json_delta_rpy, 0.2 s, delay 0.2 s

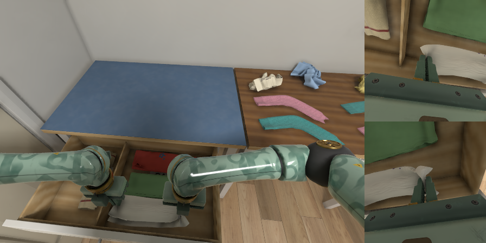R 289 18 743, -13 5 -99, -1 -100 -4, 6. L 291 229 744, -13 -6 -99, 2 -100 6, 3. Base. Head 5 50. Camera 165 7 1315, 64 6 -77, 9 -100 0

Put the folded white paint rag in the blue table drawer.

{"right": {"position": {"x": -1.0, "y": 0.5, "z": -11.3}, "grip": 0.04}, "left": {"position": {"x": -1.2, "y": 0.1, "z": -11.6}, "grip": 0.04}}
